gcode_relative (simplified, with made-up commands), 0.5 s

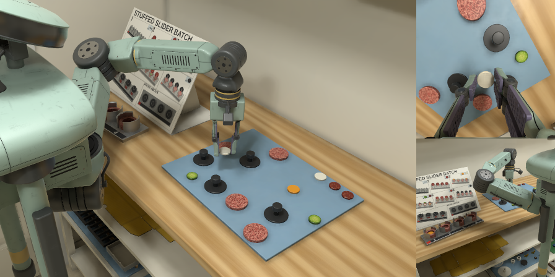R 621 -42 87, 1 0 -100, -77 64 0, 30. Base. Camera -61 -776 757, 54 64 -54, 77 -64 2

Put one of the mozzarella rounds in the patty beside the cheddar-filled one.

G91 G1 X-23.6 Y116.1 Z3.1 A0.1 B0.0 C10.2 S28.7
